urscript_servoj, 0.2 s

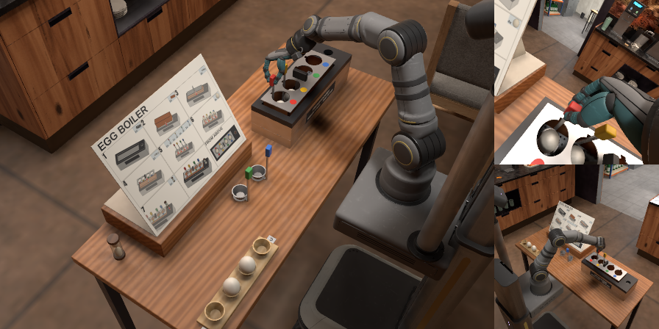R joints 25 23 2 97 41 39 -43, 542 -102 189, -4 30 -95, 100 -3 -5, 9, tips 14 28 105, 18 49 105, 4 50 105. Torso joints 547. Base. Camera -34 925 1180, 35 -54 -77, -84 -54 -1
servoj([0.4440, 0.4001, 0.0389, 1.6948, 0.7213, 0.6853, -0.7576])
rq_move(225)
set_thumb([0.014, 0.028, 0.105])
set_index([0.018, 0.049, 0.105])
set_middle([0.004, 0.050, 0.105])
set_torso([0.547])
set_base([0.000, 0.000, 0.0000])

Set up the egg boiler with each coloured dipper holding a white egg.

servoj([0.4436, 0.3986, 0.0390, 1.6969, 0.7211, 0.6844, -0.7571])
rq_move(255)
set_thumb([0.015, 0.039, 0.102])
set_index([0.018, 0.042, 0.103])
set_middle([0.004, 0.048, 0.104])
set_base([0.000, 0.000, -0.0001])
